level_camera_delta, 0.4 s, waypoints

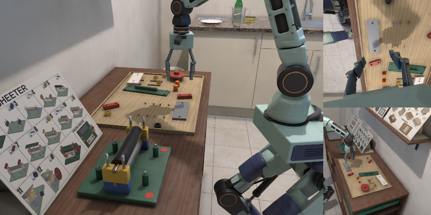R 76 396 1135, -1 100 -1, -100 -1 -5, 86. Base. Camera 548, 0 44 90, 100 1 0

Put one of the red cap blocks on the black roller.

R530540580501505499500 B500500500
